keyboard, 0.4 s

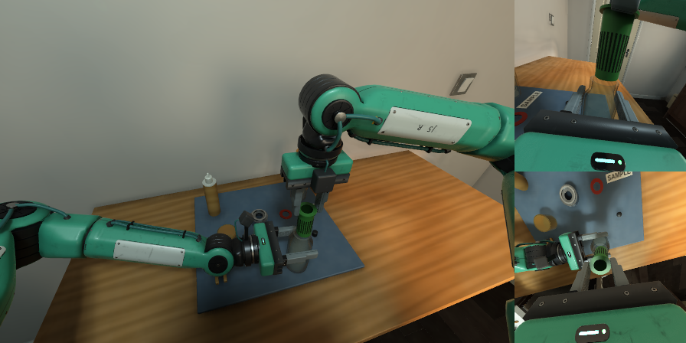R 102 309 296, 1 100 0, 99 -1 17, 38. L 118 430 299, 99 2 17, 17 1 -99, 57. Camera 532, 0 60 80, 100 0 0

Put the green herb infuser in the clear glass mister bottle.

R> a2 f3 x5 L> x8
